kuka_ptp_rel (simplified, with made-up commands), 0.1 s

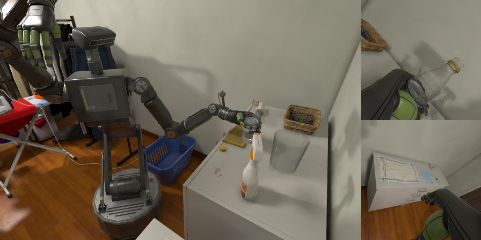R joints 145 6 -88 60 -76 102 -124, 427 9 467, 0 0 -100, 100 0 0, 96, tips 15 -12 123, 21 106 124, 4 106 125, -13 107 122, -28 104 102. L joints 13 26 58 101 34 -47 60, 426 690 141, 100 1 -10, 0 -100 -4, 18, tips 15 -30 121, 21 -65 123, 4 -60 123, -13 -64 121, -28 -84 110. Torso joints 343. Camera 1033 276 562, -86 13 -49, 17 99 -3

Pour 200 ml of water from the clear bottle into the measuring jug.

L: PTP_REL {A1 -0.71, A2 4.40, A3 -0.04, A4 -5.19, A5 3.06, A6 0.29, A7 -3.11}
L: GRIP(2.8)
